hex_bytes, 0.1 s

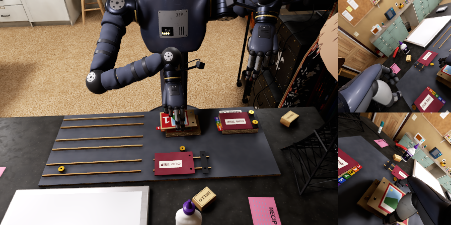R 12 668 697, 0 100 -2, 6 -2 -100, 87, tips 15 -3 125, 23 99 126, 6 98 126, -10 42 56, -22 42 51. L 231 443 657, 0 100 0, 23 0 97, 26, tips 15 -26 124, 24 -67 125, 7 -67 125, -10 -41 66, -21 -39 60. Base. Camera 1491, -2 68 74, 100 4 0

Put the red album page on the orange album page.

8367FD8118157EB800408800800800800800800800800800800800800800800800800800800800800800BB5800800800800800800800800800800800800800800800800800800
